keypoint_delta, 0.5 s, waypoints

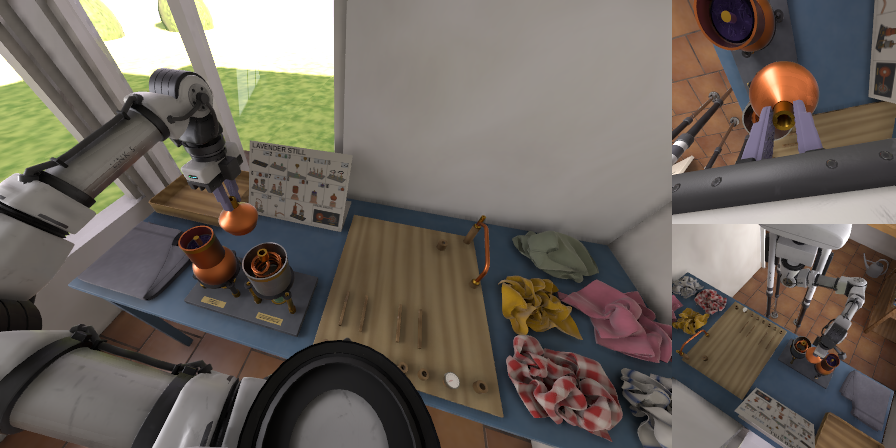R -240 347 390, 0 100 0, 27 0 96, 22. Base. Camera 701, 0 74 68, 100 0 0

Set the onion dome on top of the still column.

R370484428506500522494500479 B500500500
